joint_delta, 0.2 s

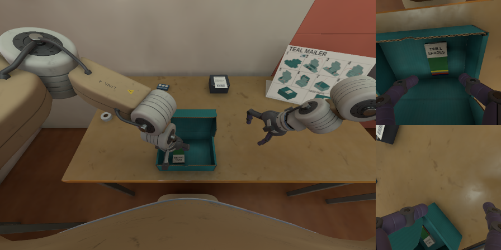R joints 83 60 -94 128 -57 -26 -69, 398 -257 172, 44 25 -86, -67 -54 -50, 86, tips 0 -23 130, 0 79 144. L joints 94 -1 -112 111 -70 -20 109, 327 53 121, 26 -7 -96, 6 100 -6, 64, tips 0 41 146, 0 -40 146. Torso joints 555. Base. Head 0 55. Camera 90 -3 633, 57 0 -82, 0 -100 0

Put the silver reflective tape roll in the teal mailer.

R500499500499499500501499t500500500i500500500 L531557474546514522356501t500501500i500500500
